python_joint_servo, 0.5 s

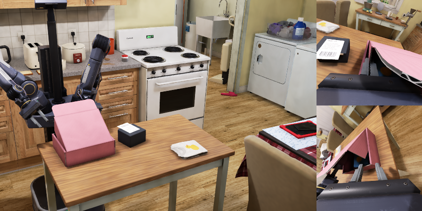R joints 85 24 77 138 -160 2 150, 414 -193 146, 65 45 -62, -2 -80 -60, 37. L joints -24 41 2 135 -142 65 164, 480 90 125, 90 3 -43, 11 -98 15, 3. Torso joints 537. Base. Camera 2121 -494 943, -79 47 -38, 50 87 3
right.servo_j([1.483, 0.425, 1.337, 2.415, -2.796, 0.027, 2.618])
right.gripper.move(0.037)
left.servo_j([-0.412, 0.711, 0.043, 2.362, -2.473, 1.127, 2.854])
left.gripper.move(0.003)
torso.move(0.537)
base.move(0.000, 0.000, 0.000)

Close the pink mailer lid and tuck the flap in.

right.servo_j([1.371, 0.402, 1.105, 2.180, -2.613, -0.513, 2.577])
left.servo_j([-0.411, 0.712, 0.043, 2.363, -2.475, 1.128, 2.857])
left.gripper.move(0.005)
